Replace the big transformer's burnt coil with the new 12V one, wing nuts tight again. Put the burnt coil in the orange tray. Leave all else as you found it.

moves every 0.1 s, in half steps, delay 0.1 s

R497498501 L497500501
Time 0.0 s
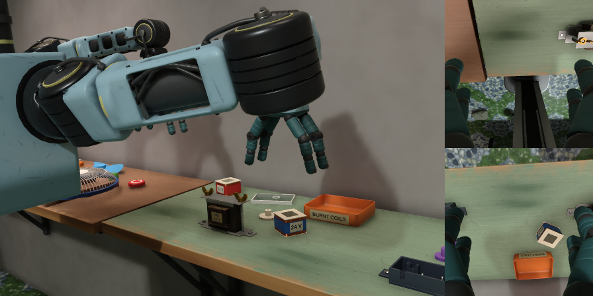C511 R524546444500600500428500569112t519434631i519566631m481566631r481434631e512503369 L459538522500600500572500431112t519566631i519434631m481434631r481566631e387494546

B502505501
B507516504
B514531507
B520543510
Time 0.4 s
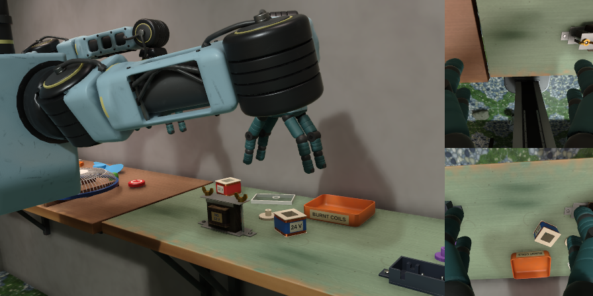C511 R522546450500600501427499568112t519434631i519566631m481566631r481434631e510503377 L457538528499600501573501431112t519566631i519434631m481434631r481566631e383494552

B523550512
R495498504 L495500504 B523549513
B519542511
B513529507
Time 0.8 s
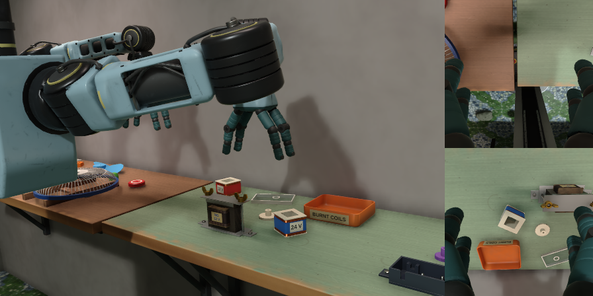C511 R512546477500600499425501566112t519434631i519566631m481566631r481434631e504503401 L444539553500600499575500434112t519566631i519434631m481434631r481566631e372494571

B506513503
hold
hold
hold
